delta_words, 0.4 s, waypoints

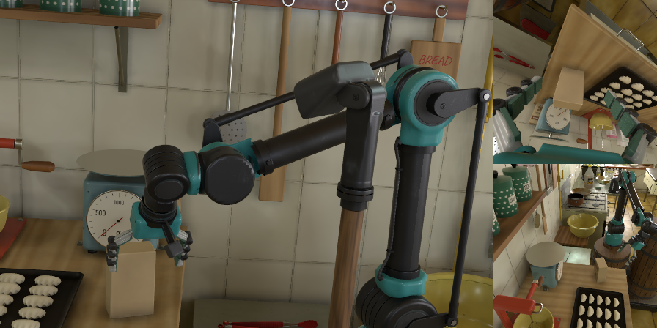R -153 580 1248, -17 88 45, -94 0 -35, 116. Camera 1603, 2 28 96, 100 -7 0

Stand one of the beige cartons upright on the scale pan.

R left 32 down 7 away 85 tipaway 0
